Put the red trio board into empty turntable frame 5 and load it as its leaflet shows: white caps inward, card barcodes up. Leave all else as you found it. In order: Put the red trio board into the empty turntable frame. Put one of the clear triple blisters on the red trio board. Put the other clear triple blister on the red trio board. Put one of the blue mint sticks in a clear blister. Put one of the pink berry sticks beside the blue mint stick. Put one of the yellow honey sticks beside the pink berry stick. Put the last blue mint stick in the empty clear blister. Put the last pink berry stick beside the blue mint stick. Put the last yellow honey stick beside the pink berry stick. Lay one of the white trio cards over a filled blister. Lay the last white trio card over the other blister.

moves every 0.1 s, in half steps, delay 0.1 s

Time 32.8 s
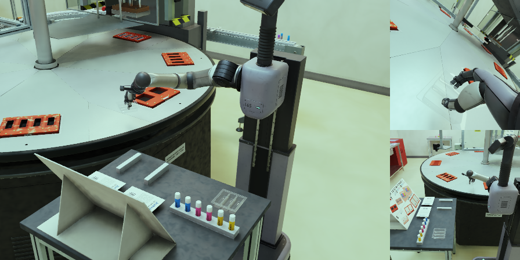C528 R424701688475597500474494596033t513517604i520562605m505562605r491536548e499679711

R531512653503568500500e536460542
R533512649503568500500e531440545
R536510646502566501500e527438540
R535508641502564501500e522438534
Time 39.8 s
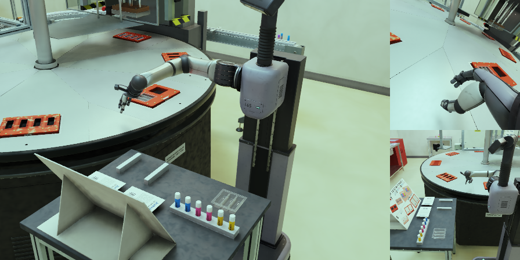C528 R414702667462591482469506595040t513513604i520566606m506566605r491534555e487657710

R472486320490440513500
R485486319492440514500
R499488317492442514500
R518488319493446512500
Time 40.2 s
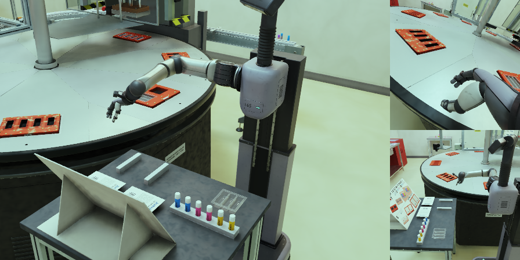C528 R411700638464587466440506580040t513513604i520566606m506566605r491534555e478654699

R535490319493448512500
R556490325494454511500
R575494332497458510500
R594494340498462509500
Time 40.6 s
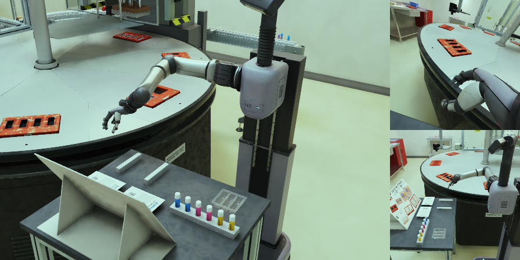C528 R418698610469584455421504561040t513513604i520566606m506566605r491534555e471650687

R609496350498468509500
R624498360498472506500
R636500371498478506500e478482392
R644502383501482506500e484488384
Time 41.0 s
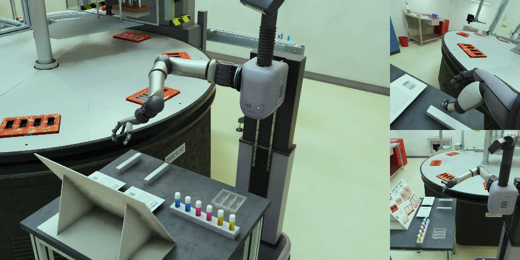C528 R436698587473582450412501548040t513513604i520566606m506566605r491534555e466647671

R653502392502488504500
R660504399502490504500
R665504406502494504500
R669506417
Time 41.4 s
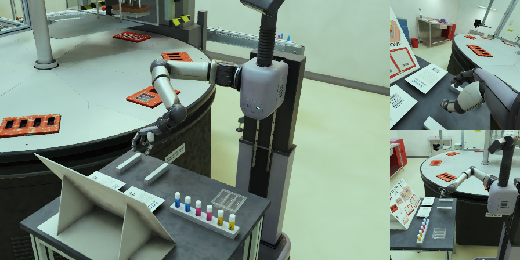C528 R460699571474582449409498542040t513513604i520566606m506566605r491534555e466645650

R672504423503500502500
R675506429e566486337
R679506434504502501500e591466334
R681506438504504501500e619446337
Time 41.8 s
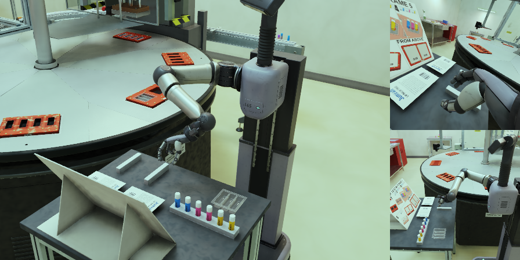C528 R487700559474583451410497543040t513513604i520566606m506566605r491534555e475643624

R682506443506506502500e643436347
R679506447504508501500e666436364
R674506450504508501500e679442387
R661504455503508502500e670464412
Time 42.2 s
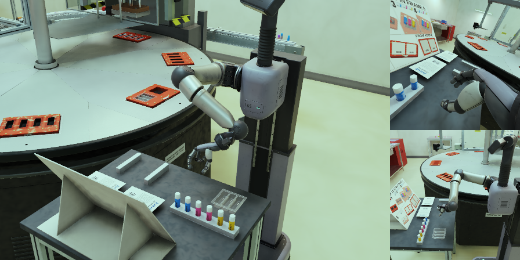C528 R514701550471584454411495546040t513513604i520566606m506566605r491534555e499633601

R644504460503506502500e648490435
R622504466503504500500
R600504472501504498500
R574504481
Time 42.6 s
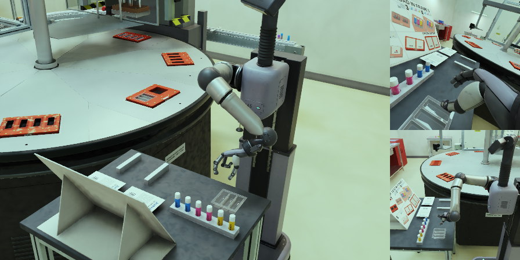C528 R535702544469585457413493549040t513513604i520566606m506566605r491534555e519633593

R554502485500502500500
hold
R515500496
hold
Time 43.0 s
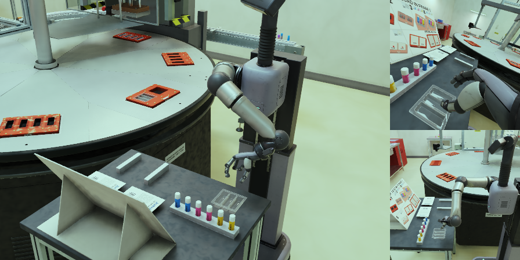C528 R541703542469585457414493550040t513513604i520566606m506566605r491534555e525635591

hold
R502498501
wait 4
R500500503
hold
hold
hold
R497512498503500500500
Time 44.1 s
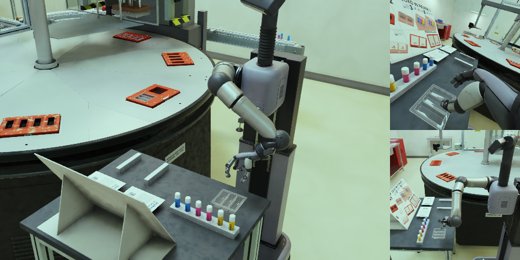C528 R542703542469585457413493550040t513513604i520566606m506566605r491534555e525635591

R492528491505500496500
R486554482509500494500
R481574476512500494500
R481584476513500492500
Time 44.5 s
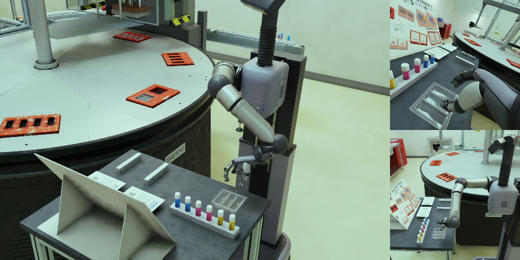C528 R540709540470587461413493550040t513513604i520566606m506566605r491534555e526640590

R482584477512500494500
R488570486
R496554492
R498532499
